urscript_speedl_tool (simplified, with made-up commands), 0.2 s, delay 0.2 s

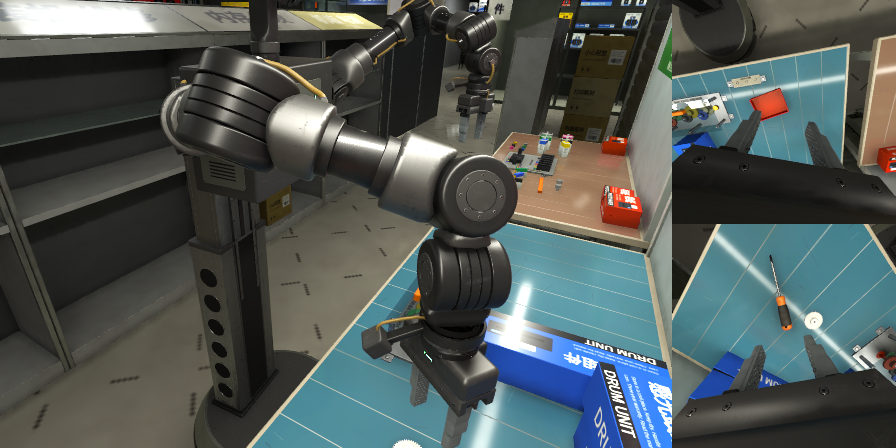R 128 432 337, 0 100 0, -41 0 91, 55. L 404 300 1187, 0 100 0, 80 0 60, 62. Base. Camera 661, 1 45 89, 100 -2 0

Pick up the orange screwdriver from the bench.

right: speedl(in_tool([-0.003, -0.001, 0.236, 0.00, 0.00, 0.00]), a=5)
right: rq_move(128)
left: speedl(in_tool([0.000, 0.000, 0.000, 0.00, 0.00, 0.00]), a=5)
left: rq_move(111)
set_base([0.000, 0.000, 0.00])
